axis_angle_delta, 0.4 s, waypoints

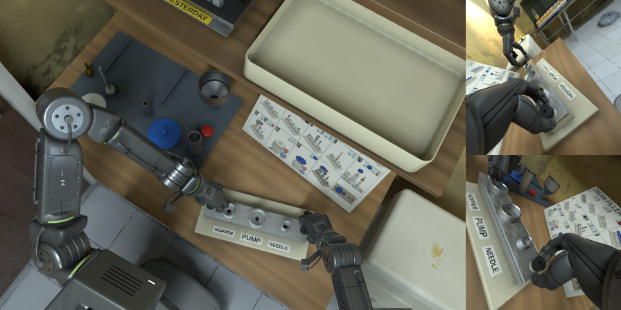R 494 -215 92, 0 1 -100, 62 79 1, 31, tips 12 18 104, 20 61 105, 6 61 105, -8 34 54, -18 33 49. L 388 38 91, 0 1 -100, -36 93 1, 31, tips 13 -17 105, 20 -61 105, 6 -61 105, -8 -34 56, -18 -33 49. Base. Camera 182 -125 1251, 29 17 -94, 60 -79 5

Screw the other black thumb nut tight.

right position: 0.1 0.2 0.0; rotation: 0.00 -0.01 1.00 13.5; gripper: 3.1; thumb: 0.0 0.0 0.1; index: 0.0 0.0 0.1; middle: 0.0 0.0 0.0; ring: 0.0 0.0 0.1; little: 0.0 0.0 0.1
left position: 0.1 0.1 0.0; rotation: -0.03 -0.01 1.00 13.6; gripper: 3.1; thumb: 0.0 0.0 0.0; index: 0.0 0.0 0.0; middle: 0.0 0.0 0.0; ring: 0.0 0.0 -0.1; little: 0.0 0.0 0.1
base: 0.0 0.0 0.0
